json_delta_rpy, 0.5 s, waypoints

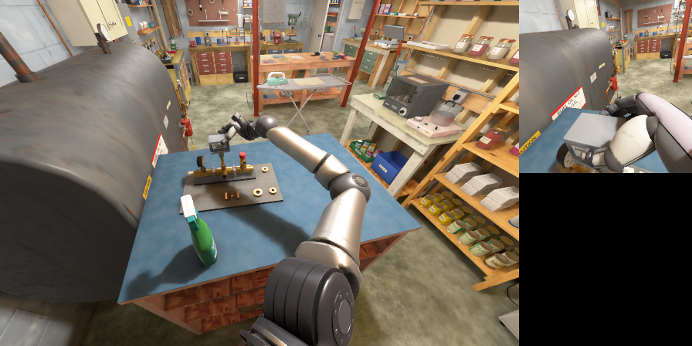R 526 -470 212, 61 57 -55, 68 -73 -1, 47, tips 12 10 104, 18 69 106, 3 69 106, -11 70 102. Base. Head -57 43. Camera 97 -70 577, 39 -61 -69, -84 -54 0

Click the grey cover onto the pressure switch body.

{"arm": {"position": {"x": -17.9, "y": -16.5, "z": 17.8}, "rotation": {"roll": 0.0, "pitch": 0.1, "yaw": -0.2}, "grip": 1.00, "thumb": {"thumb_x": 1.0, "thumb_y": -21.0, "thumb_z": -1.6}, "index": {"index_x": -0.9, "index_y": 19.3, "index_z": -1.2}, "middle": {"middle_x": 0.0, "middle_y": 20.3, "middle_z": -0.4}, "ring": {"ring_x": 0.0, "ring_y": 19.5, "ring_z": 0.0}}, "base": {"forward": -0.1, "left": 0.0, "turn_left": 0.0}, "head": {"pan": 0.1, "tilt": 0.0}}
